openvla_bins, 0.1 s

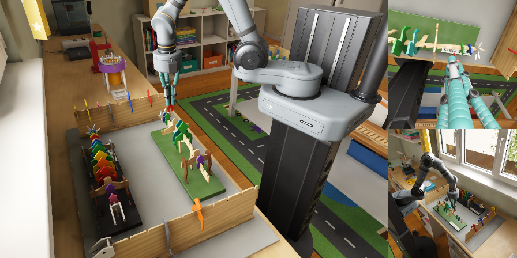R -92 -108 1030, 0 83 56, -98 -10 16, 8. Base. Camera 710, 0 -83 -56

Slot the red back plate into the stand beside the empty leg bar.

129 130 125 127 124 125 0 128 128 128
